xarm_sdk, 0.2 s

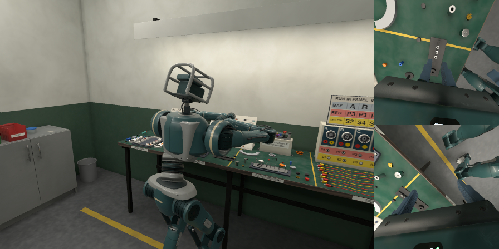R 319 -41 127, 2 0 -100, -97 26 -2, 100. L 497 -14 118, 2 -1 -100, -98 -22 -2, 23. Base. Camera -785 -731 611, 72 65 -23, 67 -74 2
right.set_servo_cartesian([319.1, -40.7, 126.7, -178.9, 0.0, -104.8])
right.set_gripper_position(770)
left.set_servo_cartesian([497.3, -13.7, 118.5, -178.8, -0.7, -77.3])
left.set_gripper_position(179)
base.move(0.0, 0.0, 0.0)

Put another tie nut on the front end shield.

right.set_servo_cartesian([319.2, -40.6, 126.7, -178.9, 0.0, -104.8])
left.set_servo_cartesian([500.5, -20.1, 93.2, -178.9, -0.6, -74.8])
